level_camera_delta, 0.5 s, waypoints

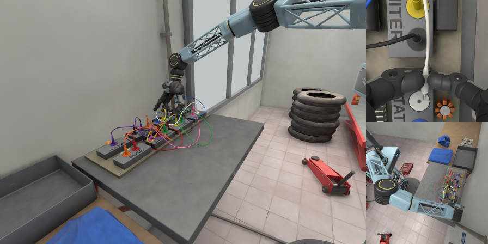R -81 331 937, -19 95 -24, -78 0 62, 2, tips 0 -15 158, 30 107 171, 0 10 160, -30 99 175. Base. Camera 378, -2 39 92, 100 5 0

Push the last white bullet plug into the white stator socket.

R503499500509499497498t500505497i500501499m500492496r500496502 B500500500
